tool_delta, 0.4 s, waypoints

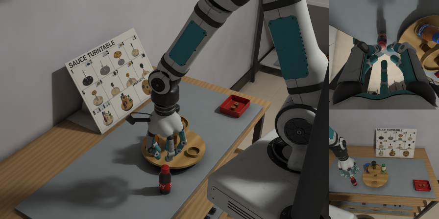R 3 766 937, 0 100 1, 81 -1 59, 34, tips 0 -25 147, 23 -8 147, 15 20 147, -14 20 147, -24 -7 146. Base. Camera 931, 0 55 84, 100 0 0

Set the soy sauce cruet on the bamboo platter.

R493498503501500499499i500500500m500500500r500500500l500500500 B500500500
